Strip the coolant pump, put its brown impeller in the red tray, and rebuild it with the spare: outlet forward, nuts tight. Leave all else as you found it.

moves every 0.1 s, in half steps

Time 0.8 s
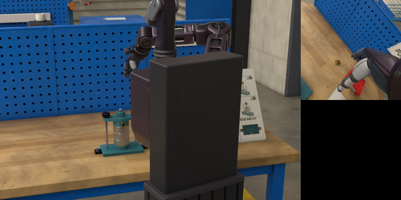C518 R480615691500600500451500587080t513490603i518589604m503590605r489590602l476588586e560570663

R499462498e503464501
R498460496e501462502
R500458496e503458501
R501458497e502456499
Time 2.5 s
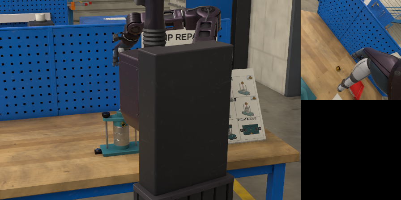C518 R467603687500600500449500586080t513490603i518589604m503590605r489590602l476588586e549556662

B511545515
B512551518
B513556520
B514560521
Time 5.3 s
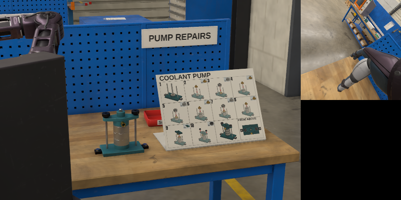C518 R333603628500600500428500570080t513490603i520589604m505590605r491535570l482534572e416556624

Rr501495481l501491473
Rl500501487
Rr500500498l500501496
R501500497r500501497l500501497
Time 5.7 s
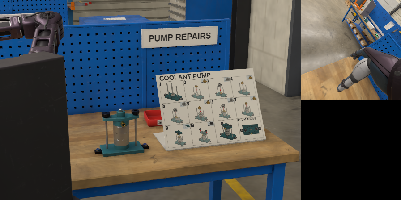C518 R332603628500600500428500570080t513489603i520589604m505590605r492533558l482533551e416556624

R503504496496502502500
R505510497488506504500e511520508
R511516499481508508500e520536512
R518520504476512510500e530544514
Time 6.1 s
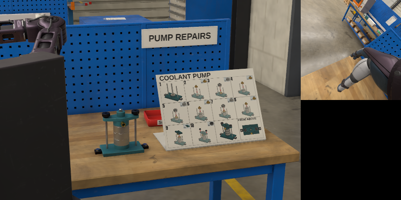C518 R334606628496599491431504573080t513489603i520589604m505590605r492534556l482533550e419560626

R526524507472518511500e541552514
R533528512466524513500e548566513
R543532518465528514500e561572508
R556532525463532515500e572568500
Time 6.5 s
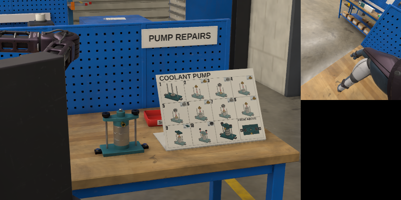C518 R341612630482593469444516581080t513489603i520589604m505590605r492534556l482533550e428572628

R570530533462538513500e584566492
R584528539464544512500
R601526546467548511500
R614518548472550508500
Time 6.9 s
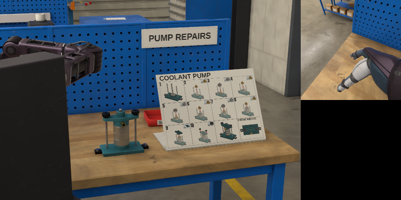C518 R360618639462581456470534589080t513489603i520589604m505590605r492534556l482533550e447582624

R623510548477552503500
R628500545483552498500e595504445
R632490541490550494500e586494441
R641488536497552486500
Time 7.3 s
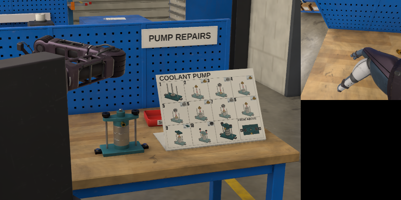C518 R387617648447577465504544590080t513489603i520589604m505590605r492534556l482533550e467583613

R660496533500554470500
R673506528503554458500
R673502519506550452500e538356426
R663492509507546449500e518322427
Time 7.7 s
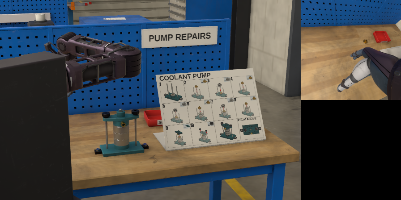C518 R418620653456588481542539582080t513489603i520589604m505590605r492534556l482533550e480579600

R668470506509544441500e498302428
R669444503515544433500e481312433
R643436497515538438500e467350447
R593450492510526459500e473416467
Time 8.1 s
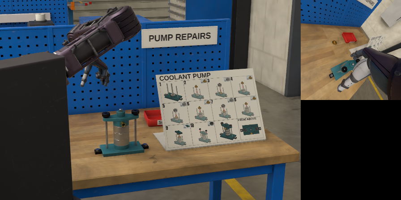C518 R449611653488599497573511567080t513489603i520589604m505590605r492534556l482533550e478548587

R562468494507518474500e485454476
R544476497506512481500e487468484
R525482496502506487500e491480491
hold
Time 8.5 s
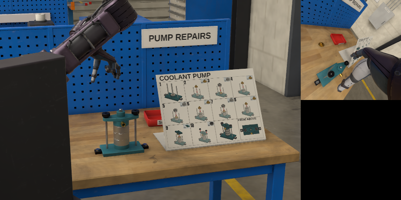C518 R458606652500600500578500562080t513489603i520589604m505590605r492534556l482533550e475541583

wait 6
R496498497
hold
hold
hold
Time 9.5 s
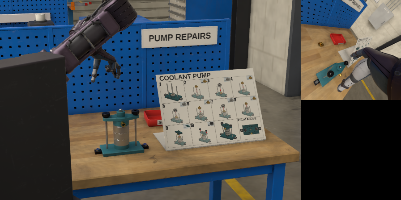C518 R458606652500600500578500562080t513489603i520589604m505590605r492534556l482533550e475540583

R497504499500506500500t500509501i500488501m500491500e494496506
R497508499500512500500t500512501i500485501m500488500e485490510
R496516500502520499500t500513501i500487500m500488500e475484520
R496522500502526499500t500512500i500489500m500488500e466484529
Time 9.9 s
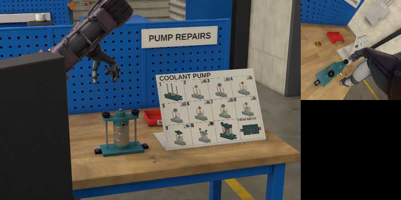C518 R458608652500600500584500554060t513502605i520574605m505577605r492534556l482533550e472538585

R496528502500534500500t500512500i500495500m500488500e461486537
R496532502500538500500t500505500i500495500m500493500e458490540
R496532502500538500500t500505500i500496500m500495500e456494541
R496532500500536500500t500505500e456496541
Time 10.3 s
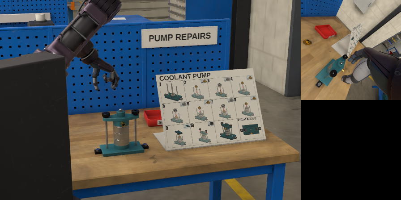C518 R457615653500600500596500529043t513511605i520567605m505567605r492534556l482533550e464536593

R496532500500538500500t501524495i499488498m500489497r500500498l501500498e456500541
R496532500500538500500t500506499i500496499m500496499r500500499l501500499e458504540
R496532500500538500500t500495500i500502500m500501500e458508540
R496532502500538500500r500500501l500500501e459510538
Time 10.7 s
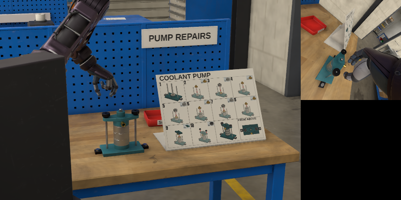C518 R457622653500600500600500502033t513518604i520563605m505563604r492534555l482533549e455536602

R498532501500538500500e461514537
R498532501500538500500e461516534
R497530499500538500500e463518533
R496530500500536500500e465522532
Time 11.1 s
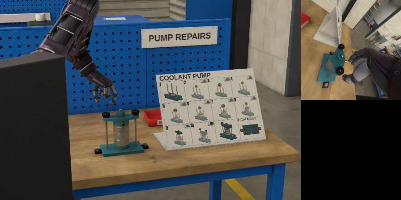C518 R457629654500600500597500474039t513513604i520565605m505565605r492534556l482533550e446539609

R496528500501534502500e470524529
R498526501501532502500e481526524
R498518501500522500500e487520518
R499512498500514500500e489512513
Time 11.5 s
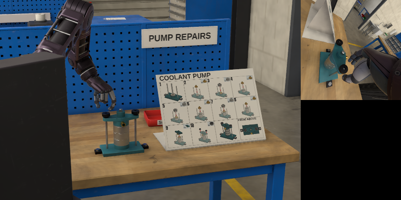C518 R456634654500600500590500456040t513513604i520565605m505565605r492534556l482533550e441544614

R499506498e488504507
R498502496502502499500e488502504
R499500498e493502504
R499500498500500500500
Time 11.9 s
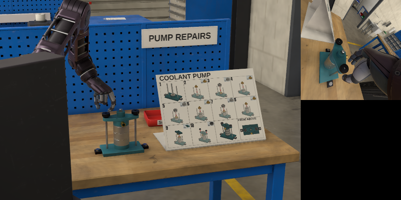C518 R456635654500600501589500454040t513513604i520565605m505565605r492534556l482533550e439544615

hold
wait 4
R501498497
hold
hold
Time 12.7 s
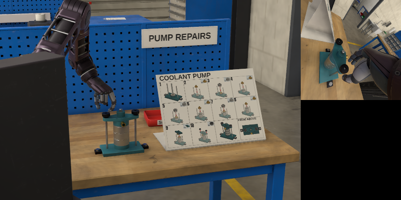C518 R456635654500600500589500454040t513513604i520565605m505565605r492534556l482533550e439544615

hold
R501504497
R504510498
R506518499
R504522500t500506500i500494500m500495500
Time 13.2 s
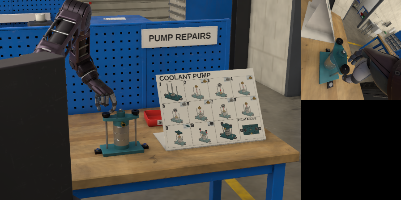C518 R457637654500600500589500454040t513513604i520565605m505565605r492534556l482533550e439546616

R502520499t500502500i500499500m500499500
R499514498t500509499i500496500m500496500r500500499l500500499
R499508498t500504500i500496500m500496500r500499500l500499500
hold
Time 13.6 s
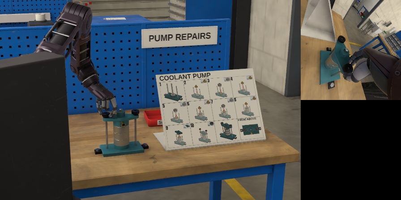C518 R458640654500600500589500454029t513519604i520561605m505561605r492534555l482533550e440548617

R499500498t500497500i500496500m500496500
Rt500497500i500496500m500496500
Rt500505500i500498500m500499500r500501500l500501500
Rt501515497i500495498m500495498r500500498l501501498
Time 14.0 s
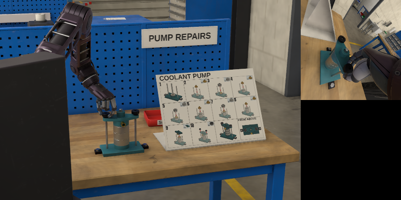C518 R458640654500600500589500454025t513519604i520557605m505557605r492534555l482533550e440548618

Rt502522494i499492497m500492497r500500497
R499500498i499491497m500491496l501500498
Rt502521494i499489498m500490497r500500497l500500498
Ri499489497l500500498
Rr500500498l500500498
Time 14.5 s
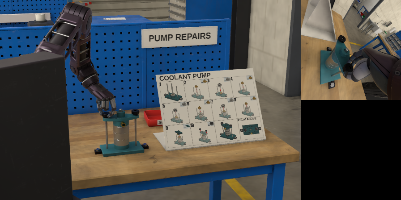C518 R457641654500600500589500454022t513521604i521555605m506556605r492533551l482533546e440548618

R501500497i498490497r500500498l500500498
hold
Ri498491497r500500498l500501498
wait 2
R501500497500454500500r500501499l500501499
R502500499499408498500
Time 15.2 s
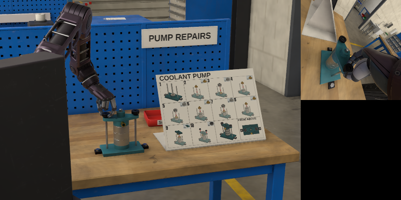C518 R458641654500600500593500464022t513520604i520555605m505556605r492533548l482534544e440547617

R502498499501384497500
R504498498500384500500e533464464
R502498499500384500500i499492498m499492497r499501499e563476457
R502500499500384500500
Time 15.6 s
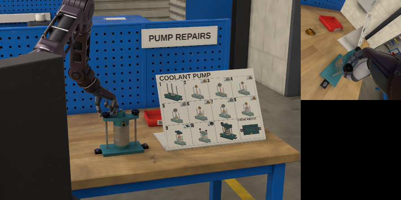C518 R458641654500600500589500545022t514520605i520555605m505555605r492534548l482535543e445539610

R501498497500384500500
R499498498500382500500t499520494i499493498m500494498r500501499
R501500497502384499500t498518495m501495498
R501500497502384499500t498516495i499493498m501495498r500501500
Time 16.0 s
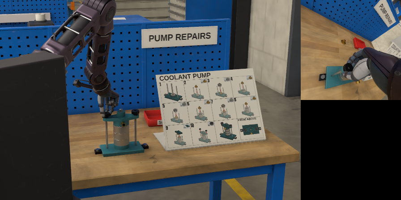C518 R458640654500600500527500596022t515521604i520556605m505555605r491535547l482535543e462539598

R501500497502384499500t498514496i499493498m500495498
R501500497502382499500t498514496
R501500497500390500500t499518494i498490497m500491496
R501500497499400498500t499514496i499492498m500493497
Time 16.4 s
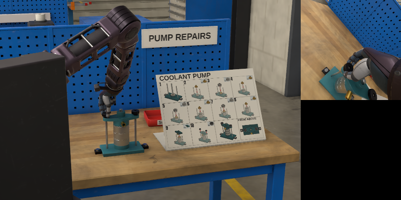C518 R457640654499600500448500585022t513522604i520557605m505557605r491536547l482535543e479551588

R502500499499432498500t500504499i500497499m500497499
R502500499502472499500t501498500i500501500m500501500
R499500498500534500500t501496500i500503500m500503500
R499498498500586500500t500496500i500503500m500503500
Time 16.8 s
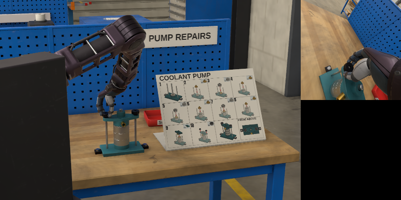C518 R458641654500600500432500573026t514520604i521559605m505559605r491536547l482535543e481554588

R500496500500612500500
R498496501502616499500
R498500501500618500500e408444558
R498500501500616500500r500500501l500500501
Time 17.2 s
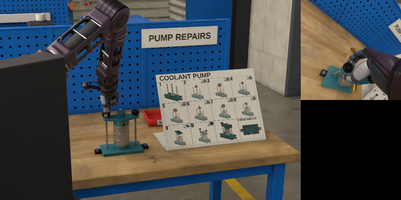C518 R458640654499600500507500600031t514518604i521561605m505561605r491536547l482535543e467541595

R497500499500614500500t499499500i499500500
R497500499499616498500m500501500r500498505l500498504
R498500501502616499500r500499503l500499503e435510548
R496500502502616499500t499504500i500495500m500495500r500499507l501498506e477530537
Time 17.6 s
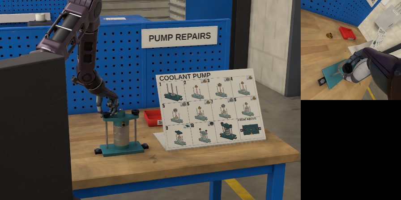C518 R458640654500600501579499562032t513516604i520561605m505562605r491534551l481534546e448538607

R499500498498614501500t500499500m500495500l501499504
R500500496498614501500i500495500m500496500
R498500496501616502500t501505500i499500500m500500499r500500501e489548535
R496500497501600502500t501515498i499496499m500496499r500500498l500500498
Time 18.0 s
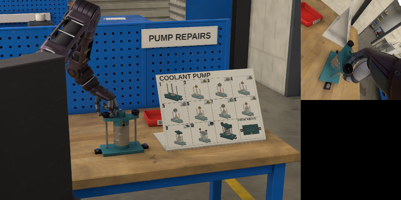C518 R458641654501600501599500484027t513516604i520556605m505556605r491534556l482532550e446546614

R497498499498524501500t502522494i499492497m500493497l501500498e491510509
R500498500500438500500t502522494i499490497m500492497r500500497
R502496499502394499500t503522494i499489497m500491497l501500498
R502496499500384500500r500500498
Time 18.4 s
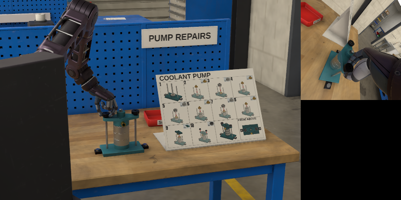C518 R458641654500600501600500505022t512521604i520556605m505555604r492534553l483533548e445543613

R503496501500384500500r500500498l500500498
R502496499500382500500t502522493r500500498l500500498
R499498498500384500500t502521493i498492497m500493497r500500498
R499498498500382500500t501519495i498492498m500494498r500500498l500501498
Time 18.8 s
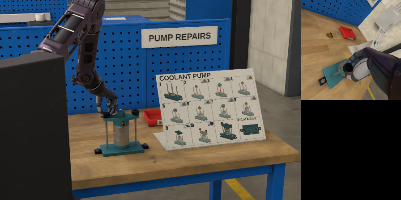C518 R458641654500600500564500577022t513520604i520556605m505554604r492534551l482533546e453538604

R499498498500382500500t501517495i499493498m500495498r500500498
R499498498502382499500i499491498m500494498r500501498
R499498498502384499500t500515496l500501499
R499498498500384500500t499515496r500501499
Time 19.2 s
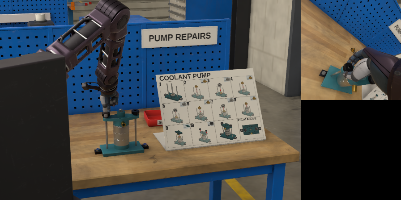C518 R458640654500600500486500599022t514521604i520557605m505555605r492534548l482534544e472544592

R499498498500388500500t499516495m500493497r500501499l500501499
R500498496500400500500t499512497i499493498m500494498e549572485
R500498496500434500500t500504499i500497499m500498499
Rt501498500i500501500m500501500r500499501l500499501
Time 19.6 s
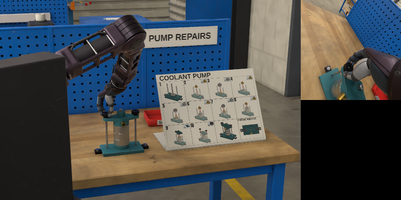C518 R458641654500600500427500568023t513522604i520558606m505557605r492535548l482535543e482556588

R499498498500534500500t501496500i500502500m500502500
R499498498500586500500t500495500i499503500m500503500
R499498498500614500500
R497498499500620500500t500498500
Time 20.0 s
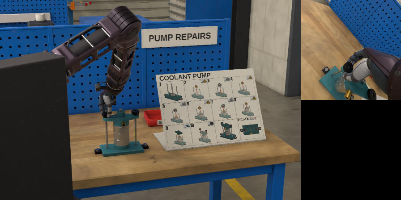C518 R458640654499600500464500593031t514517604i520562606m505560605r492534549l482534544e476547589

R498500501500618500500
R498500501500618500500m500501500r500500501l500500501
R499500498501616497500t499500500r500499502l501499502e392474566
R499500498501616497500r500500505l501499504
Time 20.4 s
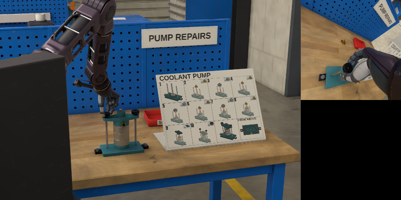C518 R458640654499600500546500589032t514517604i520562606m505561605r492534550l482533545e456538602

R497500499500616500500r500500504e423506552
R497500499500618500500t499504501i500494500m500495500r500500504l500500504
R499500498500616500500t500500501
R500500496498616501500t500501500i500499500m500501500
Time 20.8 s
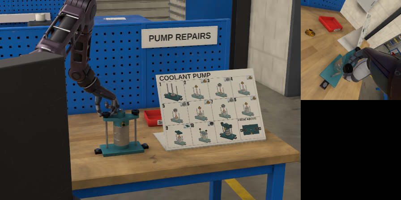C518 R458640654501600501597499525028t512517605i520558606m505558605r492534555l482533550e444540611

R498500496499616503500t501507498i500499499m500499499l500501500
R496500497498606501500t501515496i499496498m500496498r500500498l500500498e495548530
R497500499498570501500t502522494i499491497m500491497l501500498
Rr500500497l501500498
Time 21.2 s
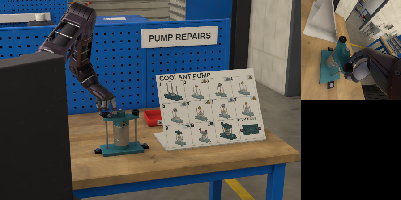C518 R457641654500600500590500456023t511521604i519557605m505556604r492534553l482533548e443549617

Rt504520494i499489497m500491497l501500498
Rt505517496i499491498m499492498r500500498l500500498
R502498499502500499500t504514497i499493499m499494499r500500498l500500498
Rt505514497r500500498l500500498
